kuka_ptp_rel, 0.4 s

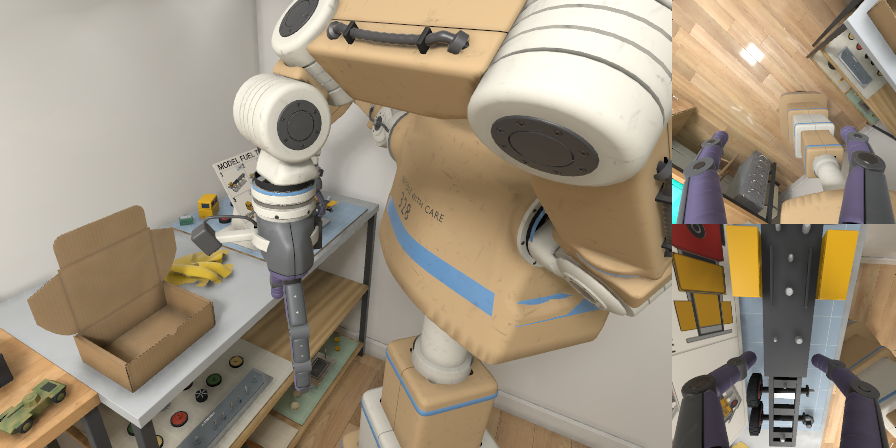R joints 17 106 -68 86 -39 18 -52, 131 -682 84, 0 0 -100, -70 71 0, 64, tips 0 -40 146, 0 40 146. L joints 135 20 -108 99 -84 41 -106, 364 187 377, 0 0 -100, 0 -100 0, 126, tips 0 75 146, 0 -74 147. Torso joints 608. Base. Camera 423 532 690, -27 -85 -46, -96 29 3

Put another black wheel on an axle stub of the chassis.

R: PTP_REL {A1 1.59, A2 3.58, A3 1.03, A4 2.54, A5 -2.58, A6 1.23, A7 -0.02}
R: GRIP(63.2)
